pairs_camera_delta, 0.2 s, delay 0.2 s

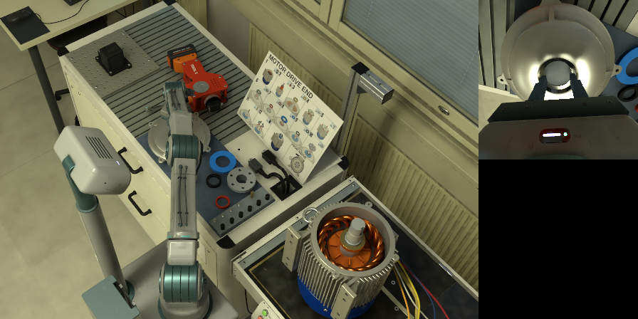R -227 -102 2208, -1 59 81, 88 39 -27, 45. Base. Camera 1798, 2 -59 -81

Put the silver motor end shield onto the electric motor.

position x=+0 y=+7 z=+10 rotation rx=+0.1 ry=+0.0 rz=+0.0 | base forward=+0 left=+0 turn_left=+0.0
